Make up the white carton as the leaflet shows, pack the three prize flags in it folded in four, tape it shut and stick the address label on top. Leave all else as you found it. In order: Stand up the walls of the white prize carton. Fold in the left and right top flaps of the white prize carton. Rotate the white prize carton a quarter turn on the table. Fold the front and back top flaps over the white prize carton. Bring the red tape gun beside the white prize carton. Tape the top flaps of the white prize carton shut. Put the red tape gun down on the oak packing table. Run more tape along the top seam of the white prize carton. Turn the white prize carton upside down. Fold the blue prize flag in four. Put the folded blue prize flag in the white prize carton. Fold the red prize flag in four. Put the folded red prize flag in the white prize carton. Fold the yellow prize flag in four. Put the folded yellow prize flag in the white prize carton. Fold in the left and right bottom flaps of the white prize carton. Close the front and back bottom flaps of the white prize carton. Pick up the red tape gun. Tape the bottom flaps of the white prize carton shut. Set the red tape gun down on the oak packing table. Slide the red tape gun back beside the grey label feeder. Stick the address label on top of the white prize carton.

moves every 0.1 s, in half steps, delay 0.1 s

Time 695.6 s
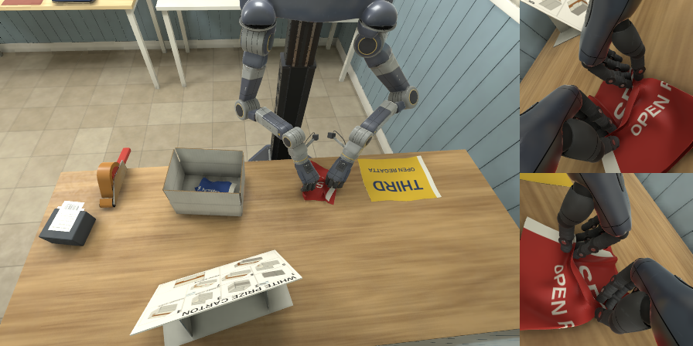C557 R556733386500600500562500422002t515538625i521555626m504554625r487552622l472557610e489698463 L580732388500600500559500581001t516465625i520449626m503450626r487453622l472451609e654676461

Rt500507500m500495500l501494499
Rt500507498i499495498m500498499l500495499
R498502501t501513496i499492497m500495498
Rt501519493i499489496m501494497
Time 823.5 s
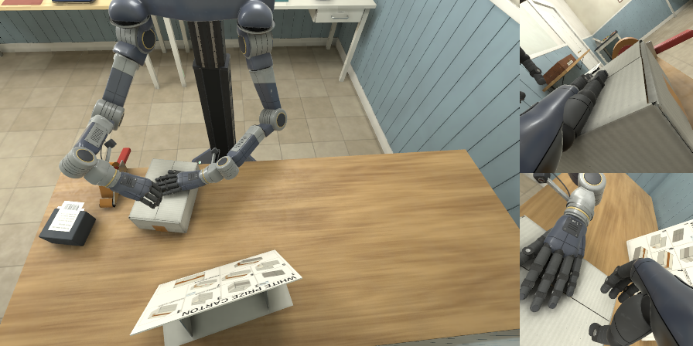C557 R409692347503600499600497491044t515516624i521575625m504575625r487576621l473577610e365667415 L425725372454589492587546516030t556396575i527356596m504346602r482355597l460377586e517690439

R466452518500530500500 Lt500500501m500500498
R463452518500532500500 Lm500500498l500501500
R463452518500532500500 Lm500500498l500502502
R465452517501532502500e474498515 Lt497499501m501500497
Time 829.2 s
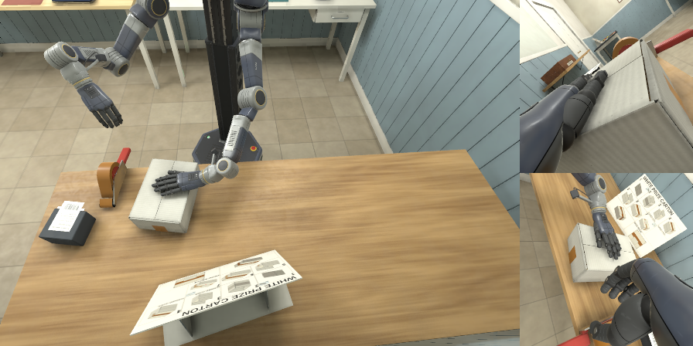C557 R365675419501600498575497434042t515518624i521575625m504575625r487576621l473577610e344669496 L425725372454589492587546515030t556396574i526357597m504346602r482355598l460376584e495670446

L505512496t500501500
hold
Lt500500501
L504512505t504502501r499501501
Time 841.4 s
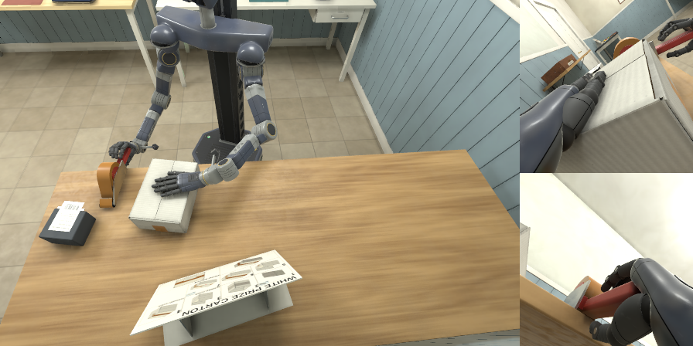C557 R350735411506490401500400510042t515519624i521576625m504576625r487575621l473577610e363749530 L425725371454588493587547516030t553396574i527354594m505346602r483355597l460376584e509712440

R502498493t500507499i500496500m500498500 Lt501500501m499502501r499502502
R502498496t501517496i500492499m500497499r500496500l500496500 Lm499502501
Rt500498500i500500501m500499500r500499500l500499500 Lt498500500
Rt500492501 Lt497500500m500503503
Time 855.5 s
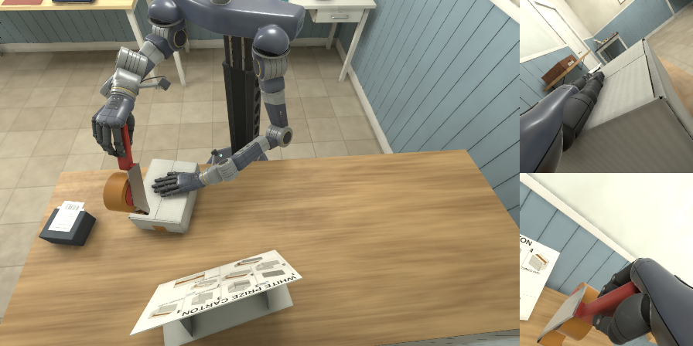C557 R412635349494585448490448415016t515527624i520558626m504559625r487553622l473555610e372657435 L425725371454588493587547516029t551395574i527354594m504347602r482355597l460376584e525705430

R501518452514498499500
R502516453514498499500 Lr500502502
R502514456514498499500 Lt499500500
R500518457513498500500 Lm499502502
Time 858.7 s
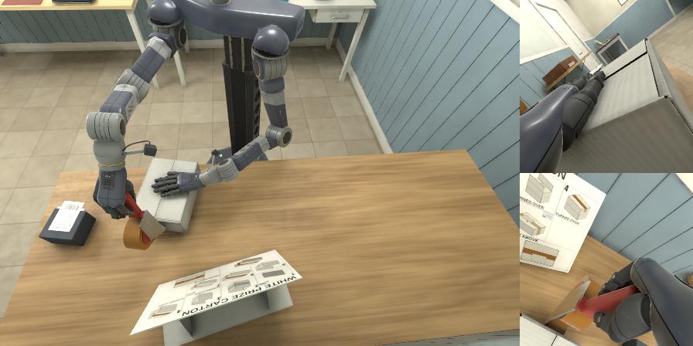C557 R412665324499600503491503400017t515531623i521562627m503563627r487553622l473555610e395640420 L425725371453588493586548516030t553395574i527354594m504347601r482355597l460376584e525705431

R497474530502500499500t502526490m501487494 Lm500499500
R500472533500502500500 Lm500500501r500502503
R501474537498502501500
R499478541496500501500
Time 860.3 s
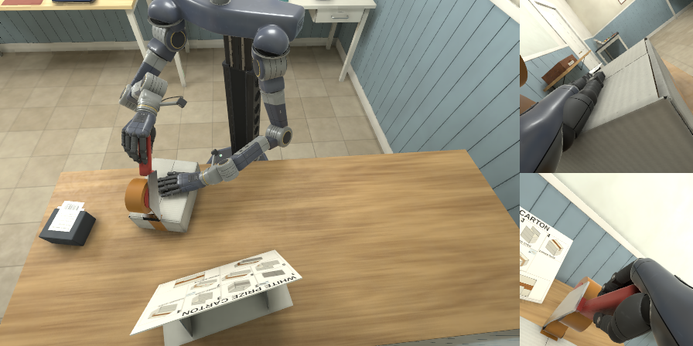C557 R414661365493579439493438421016t515530624i521561627m504562626r487553622l473555610e371683455 L425725371453588493587547516030t552395575i527354594m504346601r482355597l460376584e525705431

R504528555490500500500
R503528550493500500500e522540569
R504526545494500502500
R502516526 Lr500502502
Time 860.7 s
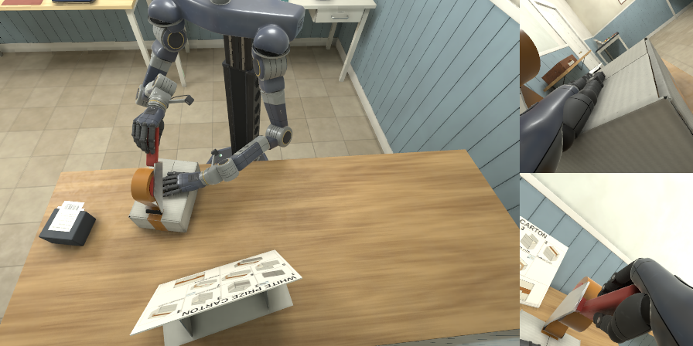C557 R416665377492570429494429430016t515530624i521561627m504562626r487553622l473555610e377696473 L425725371453588493587547516030t552395575i527354594m505347602r482355598l460376584e525705430

R500508507504500499500 Lm500501501
hold
Lt500501500
Lt500500499
L498502501
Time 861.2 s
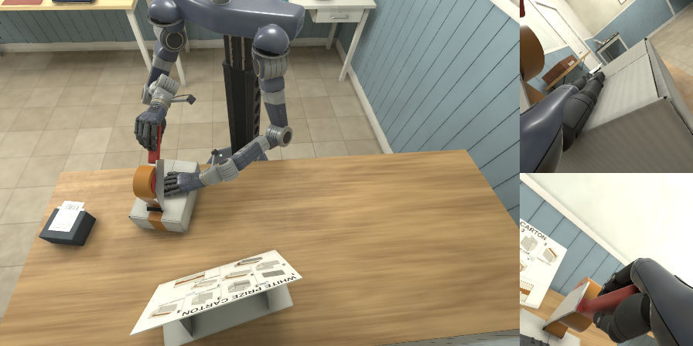C557 R416666379492569428494427431016t515530624i521561627m504562626r487553622l473555610e380699479 L425725371453588493587547516030t551395575i527354594m505347602r482356598l460376584e525705430

L504494502t501500500
L524488505499498496500r500501501
L546484508500494490500m499500500
L556484508502494489500t502500501r500499499
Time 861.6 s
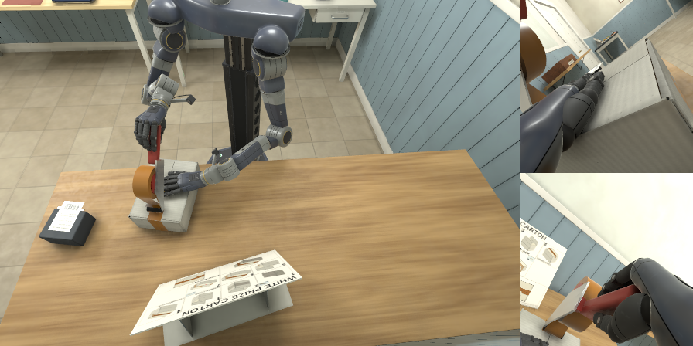C557 R416666379492569428494428431016t515530624i521561627m504562626r487553622l473555610e380700479 L427724371455589493588546516029t551395574i527354594m505347602r483357599l460376584e525705432

L557484509503494488500t504501500m500499499
L556484508502494486500r500499499
L553486507502494486500
L545490506502494489500e507500512
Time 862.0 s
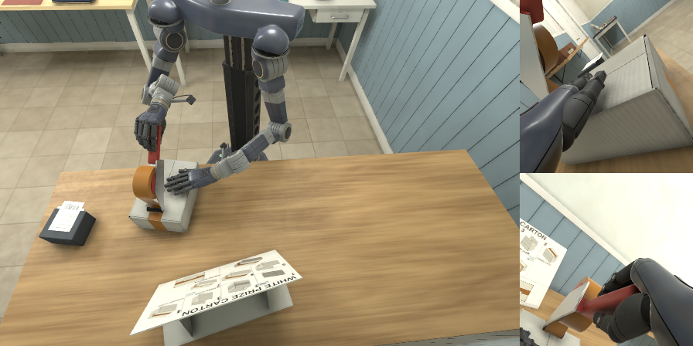C557 R416666379492569428494427431016t515530624i521561627m504562626r487553622l473555610e380700479 L440721373464593492590537521030t555396574i527354594m504347602r483356598l460376584e525707439

L536492505503494490500e506500508
L533492507503494490500
L530494507503494490500
L518502504
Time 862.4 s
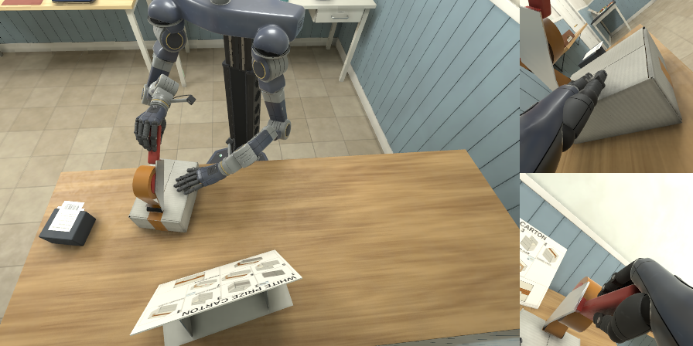C557 R416666379492569428494427431016t515530624i521561627m504562626r487553622l473555610e380700479 L450719374472596492592529527031t555396574i527354594m504347602r483356598l460376584e525708443

L506508501
L501510502
L500510503
L498510501
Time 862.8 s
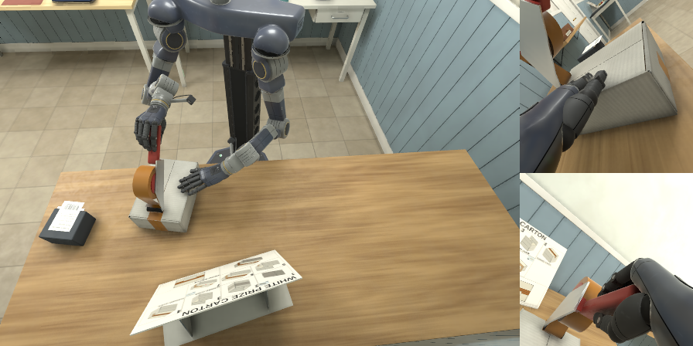C557 R416666379492569428494427431016t515530624i521561627m504562626r487553622l473555610e380700479 L452721374474596492592527528031t555396574i527354594m504346601r483356598l460376584e523708445

L500510500m500501501
R500506500 L501508502
Lm500502503
Lr499501501
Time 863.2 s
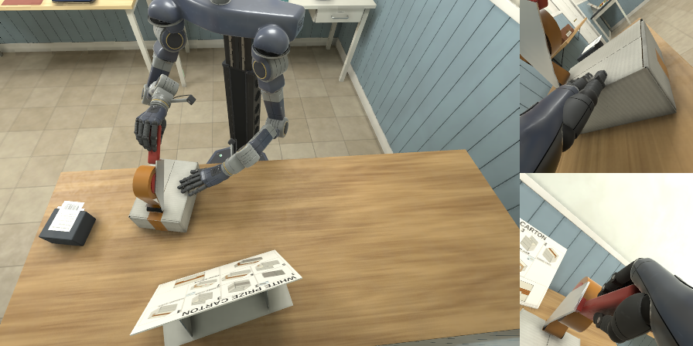C557 R416666379492569428494427431016t515530624i521561627m504562626r487553622l473555610e380700479 L452722374473596491592529528032t555396574i527354594m504345599r483354597l460376584e523708446

Lm500503504
hold
L500508503
L500512503r500501502
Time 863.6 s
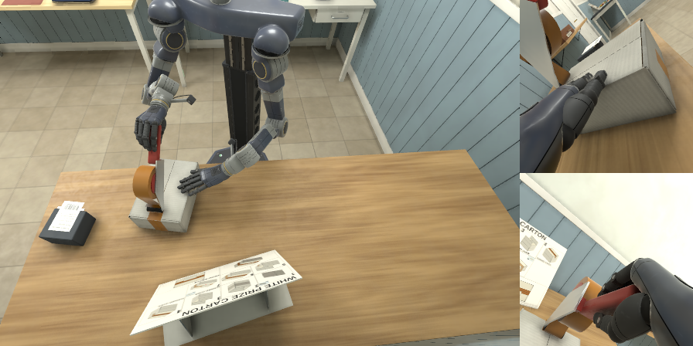C557 R416666379492569428494427431016t515530624i521561627m504562626r487553622l473555610e380700479 L452722374473596491592529528032t555396574i527354594m504345600r482354596l460376584e522708446

L501514502m500504505r500502502
L501516502i500501501r500503503
L498516501
L500516503m500506507r500504505
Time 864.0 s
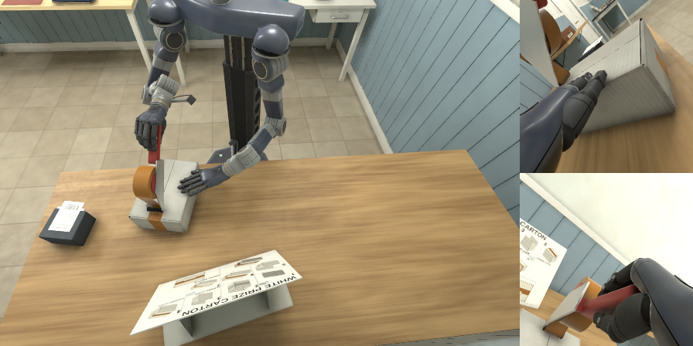C557 R416666379492569428494427431016t515530624i521561627m504562626r487553622l473555610e380700479 L452723374471595490591530527033t555396574i527353593m504343597r482353594l460376584e521709448

L501514502i500503503r499503504
Li500504504m500507508r500504505
Li500505506m500509510r500505507
Li500504505m500510511r500506507
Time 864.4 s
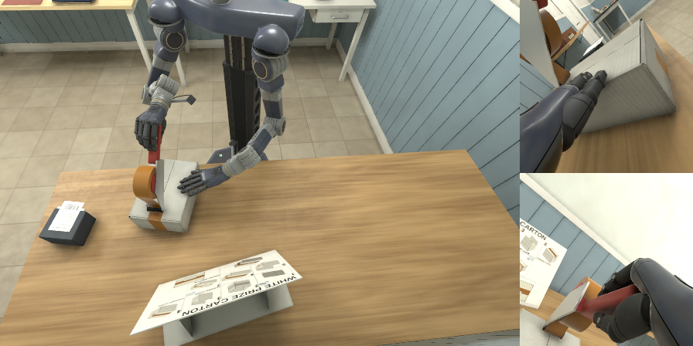C557 R416666379492569428494427431016t515530624i521561627m504562626r487553622l473555610e380700479 L451723374470595490591531527032t555396574i527354593m504343598r482353595l460376584e520709449

Lm500511511r500505506
Li500505506m500511511r499504504
L502516499i500506506r500504505 B498500500
L502516496i500506506r500505505 B497499500
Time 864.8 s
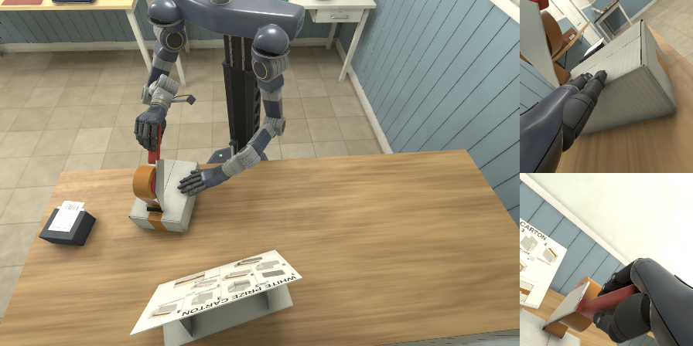C557 R416666379492569428494427431016t515530624i521561627m504562626r487553622l473555610e380700479 L451723374470595490591532527031t555396574i527355595m504345599r482354596l460376584e520709449

L504516495i500506506m500510511r500505506 B496498500
L503516490m500510511r500504504 B495498500
L502516489i500504505m500511511r500505506 B494498500
L503516488m500511512r500505505 B493498500
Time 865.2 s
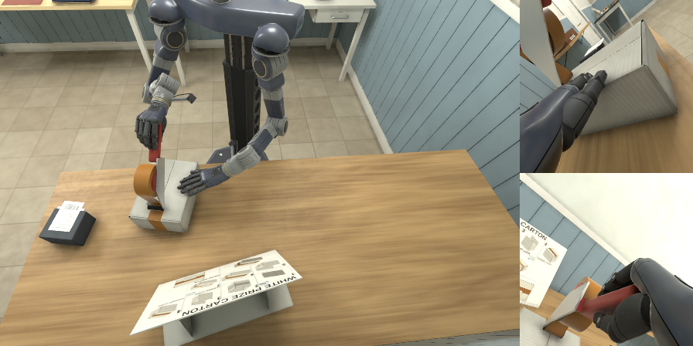C557 R416666381492569428494427432016t515530624i521561627m504562626r487553622l473555610e380700481 L451723374469595490591532527030t555396574i527356596m505345600r482355597l460376584e523708448

L502518486i500505506m500511512 B492498500
L501518482i499506507m500512512 B491497500
L501518482r500506505 B490497500
L500518480m500513513 B489497500
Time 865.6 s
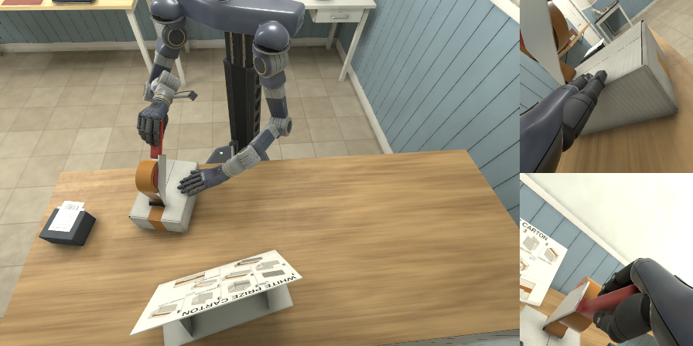C557 R416666386492569428494427431016t515530624i521561627m504562626r487553622l473555610e380700486 L451723374469595490591533527030t555396574i527356596m504346601r482355597l460376584e527707446

L500518477r500505505 B488496500
L502518476r500504504 B487496500
L501518474r500503504 B487496500
R500506500 L501518472m500513513r500504505 B486496500
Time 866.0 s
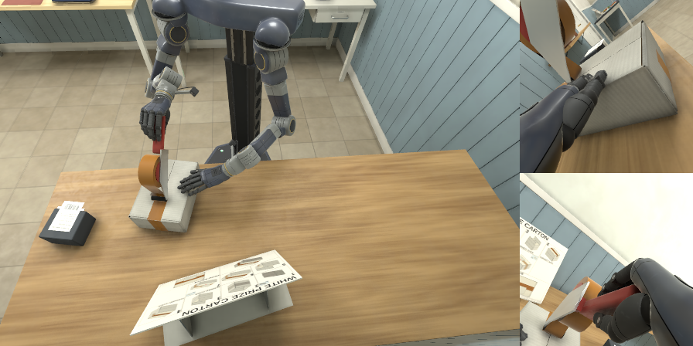C557 R417666391492569428494427432016t515530624i521561627m504562626r487553622l473555610e381700490 L451722374469595490591532527030t555396574i527356597m504346601r482356597l460376584e530705445

L501518472 B486495501
L501518472r500505506 B486495500
L500520470e512478453 B485495500
L500520470m500514513 B484496500
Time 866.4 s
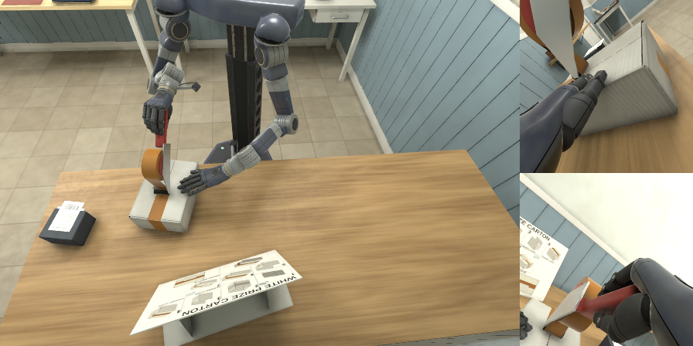C557 R418666397492569428494427432016t515530624i521561627m504562626r487553622l473555610e381700497 L451722373469595490591532527030t555396574i527357597m504346601r482356598l460376584e532702444

L500520470 B484495500
L501520469 B484495500
L500520467i500506506r500504505 B484495500
L501520469m500514513r500504504 B485495500
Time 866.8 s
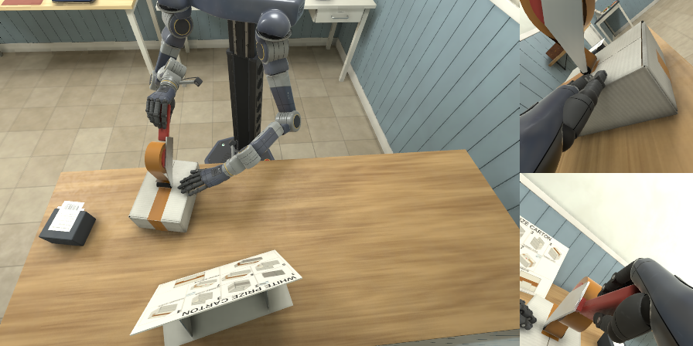C557 R419666405492569428494427432016t515530624i521561627m504562626r487553622l473555610e382700504 L451722374469595490591532527030t555396574i527357597m504346601r482355598l460376584e534699444

L501520469r500505505 B485495500
L500520470r500506506 B484495500
L500522470i499505505r500504503 B485495500
L501522472m500513513r500503503 B485496500
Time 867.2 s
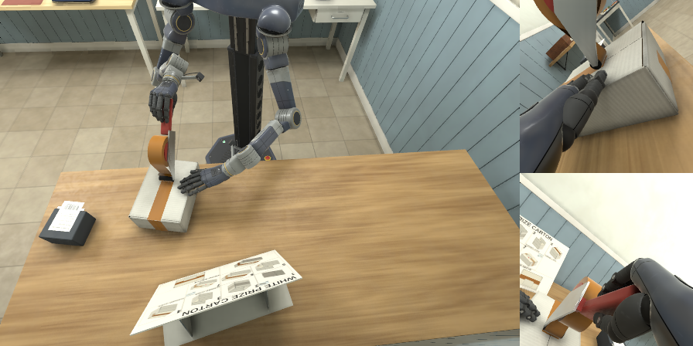C557 R419666412492569428494427432016t515530624i521561627m504562626r487553622l473555610e383700511 L451722374469595489591533527029t555396574i527357598m504347602r482356599l460376584e534695445

L501522472 B486496500
L502520473 B486496500
L501520474 B487496501
L499520476r500503503 B487496501
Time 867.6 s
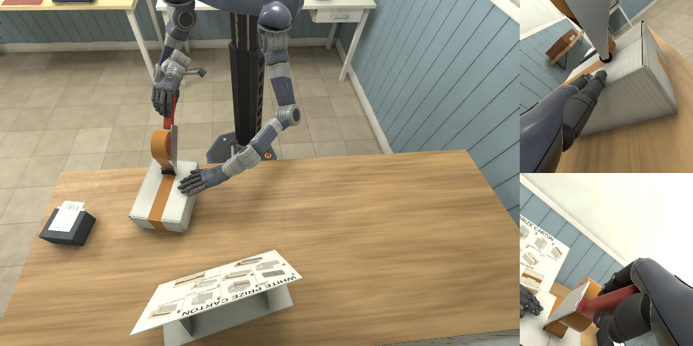C557 R420666419492569428494427432016t515531624i521561627m504562626r487553622l473555610e384700518 L451722373469595490591532527029t555396574i527357597m505346601r482356598l460376584e533692446

L502520476 B488496500
L503522478i499505505 B489496500
L503522480 B490497500
L502522483i499504505m500514513 B490497500
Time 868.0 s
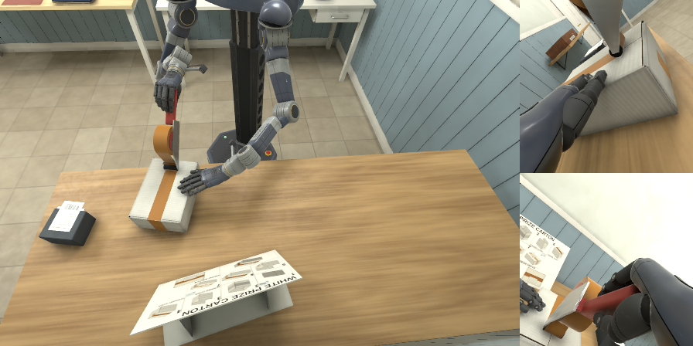C557 R421666425492569428494427432016t515530624i521561627m504562626r487553622l473555610e385700525 L451722373469595490591532527029t555396574i527357597m505346602r483356598l460376584e531689448

L503520485i499505505 B491497500
L503520488i499505505m499515514 B493498500
L503522490 B494498500
L504522492 B495498500
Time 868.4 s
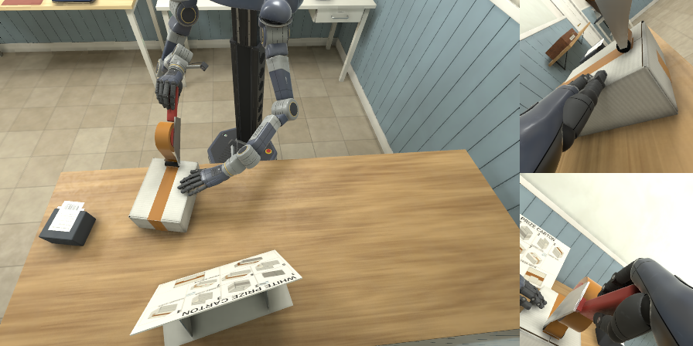C557 R421666428492569428494427432016t515530624i521561627m504562626r487553622l473555610e385700528 L451722374469595490591532527029t555396574i527357597m504347602r482356598l460376584e530687449

L505522494 B496499500
L504522495i500505505 B497499500
B498499500
Lr500502503
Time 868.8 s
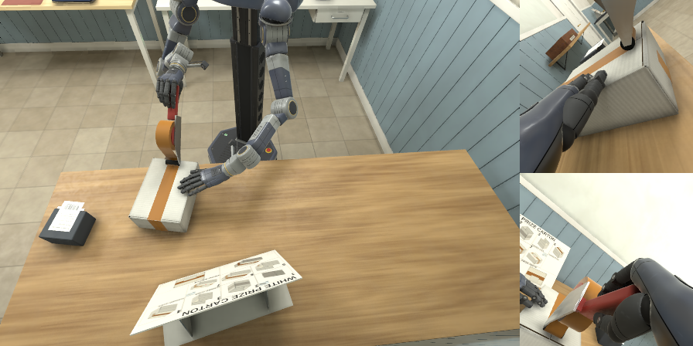C557 R421666430492569428494427432016t515530624i521561627m504562626r487553622l473555610e385700530 L451722373469595490591532527029t555396574i527357597m504347602r482356598l460376584e529686449

Li499505506
Lr500502502
Li499504505r500501501
Li499504504
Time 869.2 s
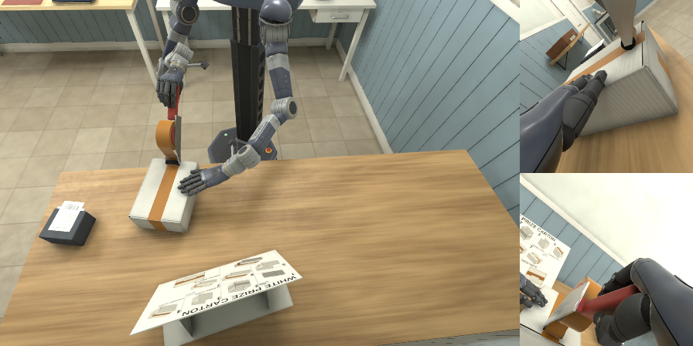C557 R421666430492569428494427431016t515530624i521561627m504562626r487553622l473555610e385700530 L451722373469595489591533527029t555396574i527357598m504347602r482356598l460376584e529686449

hold
Li499504504
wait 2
R500498500498500501500 L500504500502500499500i499503504
L500508500502500496500
Rt502529489i498470485m500489496 L504514502r500500499
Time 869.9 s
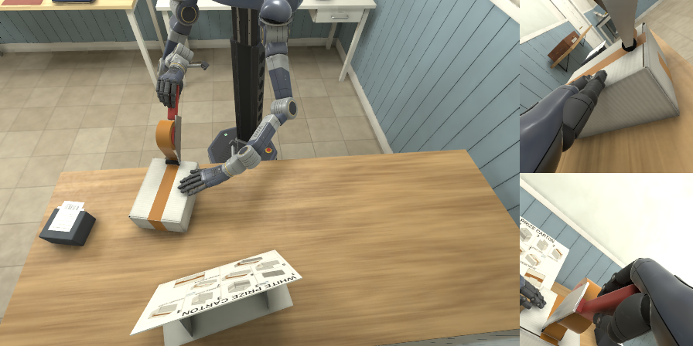C557 R421666430492567426495426433016t515530624i521560626m504561626r487553622l473555610e386700531 L450722373467594489590535527027t555396574i526359599m504349605r482356599l460376584e529686450

L505518504504500489500i500502503m499511510r500499499
L505522504506500488500i500502502m499511510
L505526504506500488500i500502502r500499499
Li500501501m499512511
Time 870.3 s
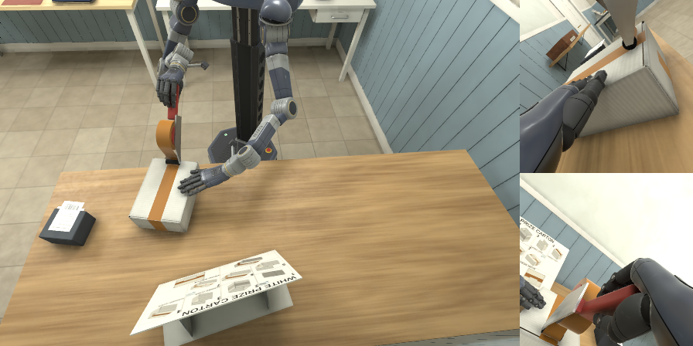C557 R421666430492567427495426433016t515529624i522560626m503561626r487553622l473555610e386700531 L451722373469594489591533527029t555396574i526358598m505347603r482355598l460376584e529686449

Lm499512511
Li500501501
hold
L502522503506498488500i501502501
R500504500507500500500 Li501502501
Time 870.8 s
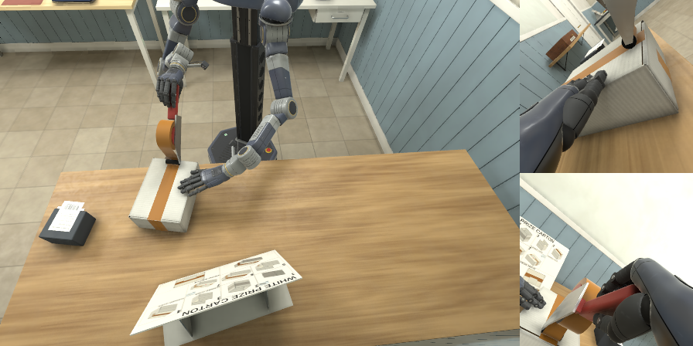C557 R421666430492568427495426433016t515530624i522560626m503561626r487553622l473555610e386700531 L451722373469594489591533526030t555396574i526356597m505346601r482355597l460376584e529686449

R500504500512502499500 Li500502501r500501501
R501504504 Li500502500m498513513
R502506509509500498500 Li500501499
R501506512 Li501500498
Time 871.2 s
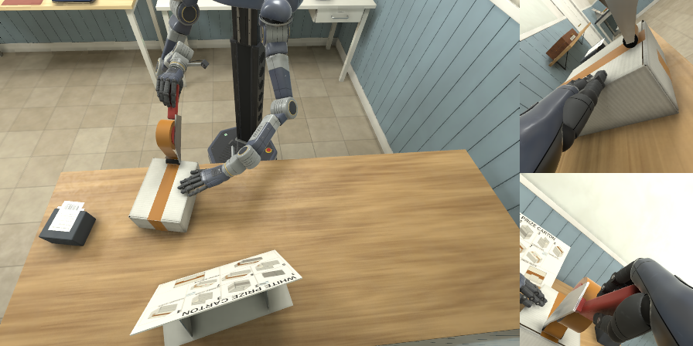C557 R421665430492569429494428431016t515530624i522561626m503561626r487553622l473555610e385699529 L451722373469595489591533527030t555396574i527356596m505346601r482355597l460376584e529686449

R500508513504500499500
R500510510498500501500 Li500502502m498515515r500502503
R499510508493500500500 Lm498516515
R498508507488500501500
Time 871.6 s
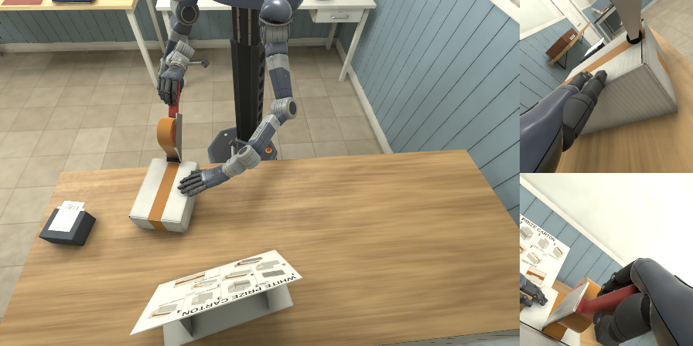C557 R422666433492568427494427432016t515530624i522560626m503561626r487553622l473555610e387701533 L451723373469595489591532527031t555396574i527355594m505345600r482354596l460376584e529686449

R499504506486500501500e532516546 Li500502503m497516516r500503503
R499504506484500502500 Li500502503m497516516
R501502504484500502500t504531487 Lm497517516r499502502
R502498503483500501500 L502520503507500490500i500500501m497516515r499502503
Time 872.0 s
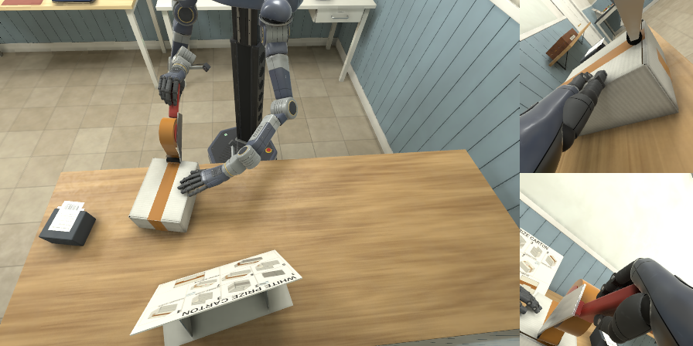C557 R421667434491559420495420441016t513529624i522558626m503561627r487553622l473555610e395705544 L451722373469595489591533527030t555396574i527356595m505345601r483355597l460376584e529686449

R502498503481500502500e521502534 Li500501501
R500498503481500502500t508532487i497474486m502489494 Li500502502m497517515r500502502
R501498502484500502500 Li500503504r500505505
Rt511533487 Li500503504r500504504
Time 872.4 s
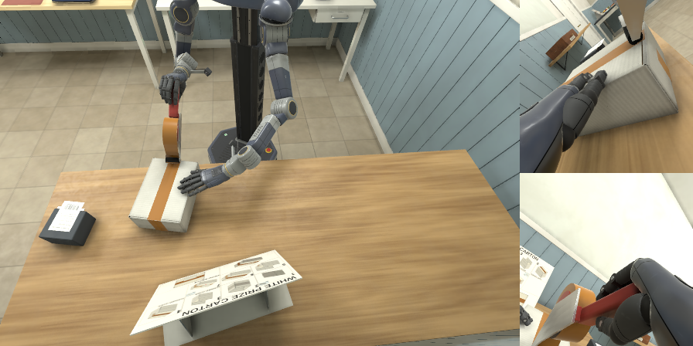C557 R421667434490549413496413452016t509528624i522556625m504561627r487553622l473555610e399706552 L451722373469594490591533527030t555396574i527356596m505346601r482355597l460376584e529686449

Lm497517515r500502502
R500498500497500500500t512533487m500488494
Li500502502
hold
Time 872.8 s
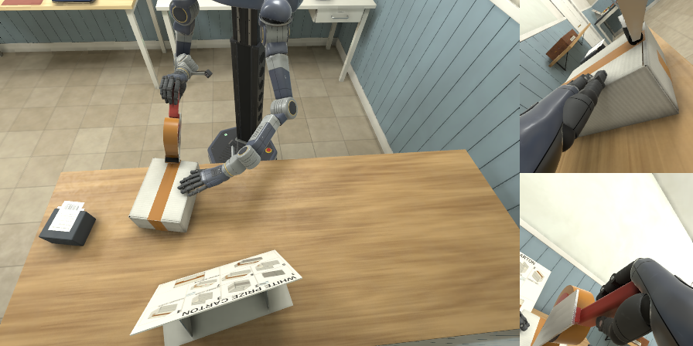C557 R422667434490546412496411454016t510528624i522556625m505561626r487553622l473555610e399706553 L451722373469594489591533527029t555396574i527357597m504347602r482355598l460376584e529686449

Rt513533487 Lm497516515r501501501
Li500502503
R503496500
R503494500
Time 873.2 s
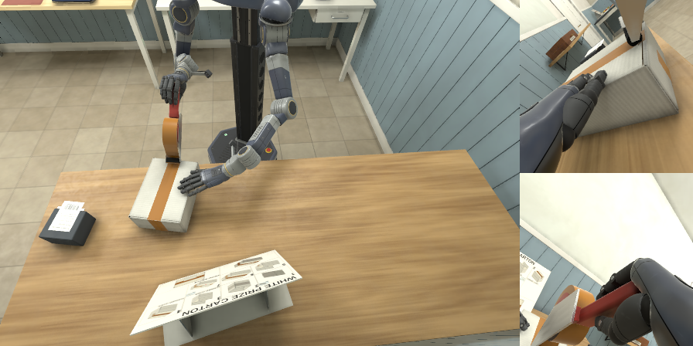C557 R422667434490546412496411454016t512528624i522556625m505561626r487553622l473555610e399706553 L451722373469594490591533527030t555396574i527356596m504346601r482355597l460376584e529686449

L502522503
Li500502502
Rm499491496 Lm497517516
hold
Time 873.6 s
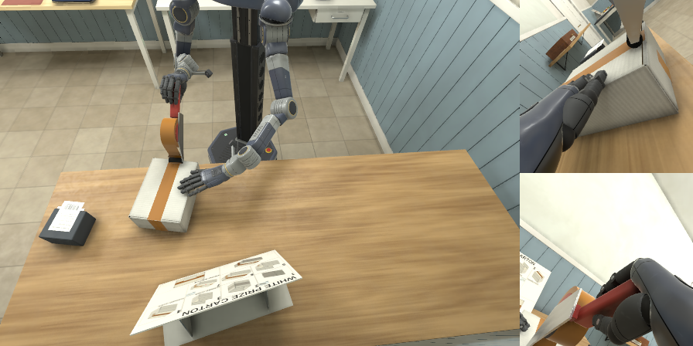C557 R422667434490546412496411454016t515527624i522558626m505560626r487553622l473555610e399706553 L451722373469594490591533527030t555396574i527356597m504346601r482355597l460376584e529686449

R499498506496500498500 Li500503503
R499498516496504495500 Lr500502502
R500498523498506497500
R503502523497506500500
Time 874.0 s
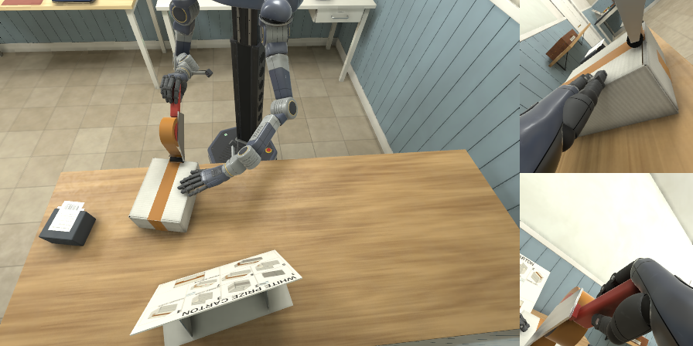C557 R422667436490545411494411455016t517527624i522558626m503559625r487553622l473555610e398705554 L451722373469594490591533527030t555396574i527357597m504346602r482355597l460376584e529686449

R505508519497506500500 Lm497517515
R505514516497508500500
R504518509497506500500t505533487m501493497e480492500 Lr501502502
R503518500499504498500e482494493
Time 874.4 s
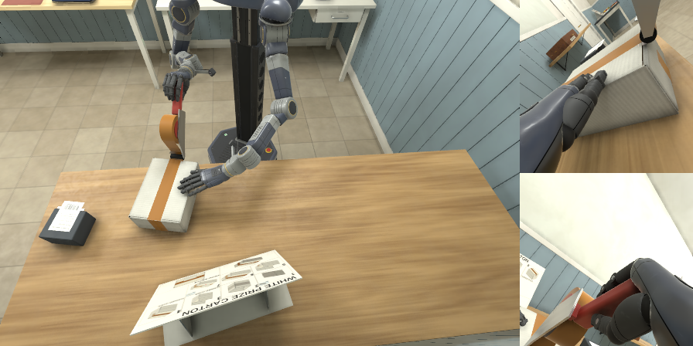C557 R423669440485545412491411456016t517527624i522558626m503559625r487553622l473555610e394704557 L451722373469594490591533527029t555396574i527357597m504347602r482355597l460376584e529686449

R501514494497504500500e488496491 Lr501502503
R500510493494502502500e488496494 Li500502503r500501502
R502504496490500503500e488494497
R500500497488500501500
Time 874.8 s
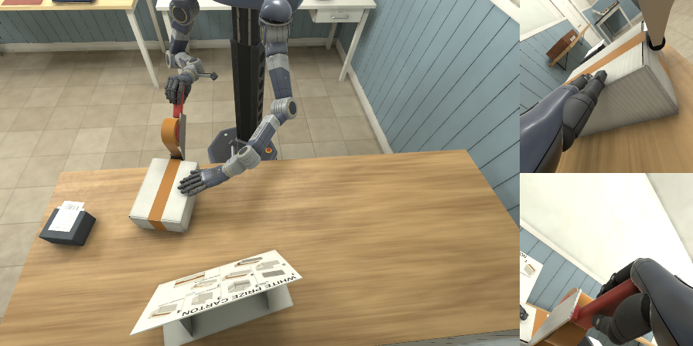C557 R423673440483544412490410457016t515527624i522557626m504560626r487553622l473555610e390703555 L451722373469594489591533527029t555396574i527357597m504347602r482355598l460376584e529686449

R499498498487500500500 Li500502502
R499498498487500503500 Lr501501501
R500498497488500501500t510535486m501492496 Lm498517515
hold
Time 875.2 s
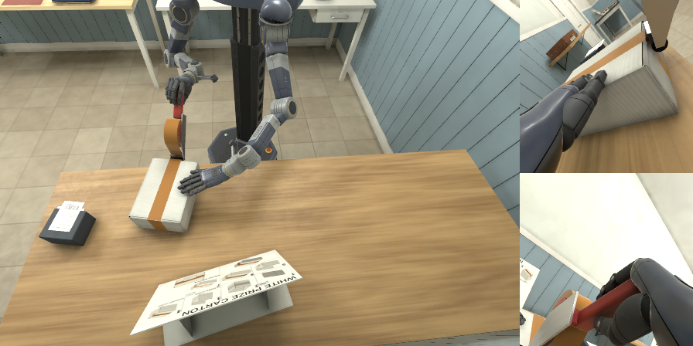C557 R423673440483540410491408461017t513526624i522555625m504559626r487553622l473555610e388702556 L451722373469594489591533527029t555396574i527357597m504347602r482355598l460376584e529686449

hold
R499498496490502500500
R499500496489504498500e496500491
R501506494489506496500
